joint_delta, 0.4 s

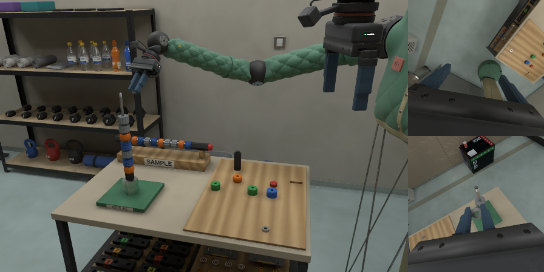R joints 65 35 -45 77 -101 70 -23, 1031 -220 1208, 44 56 -70, 78 -62 0, 22. L joints 142 76 -123 123 108 -98 44, 574 444 1343, 0 0 -100, 0 -100 0, 110. Torso joints 811. Base. Camera 861 1014 1503, -6 -93 -37, -100 7 -2

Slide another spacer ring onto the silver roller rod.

R530472491459487502502491 L501500500501501500501500 B500500500
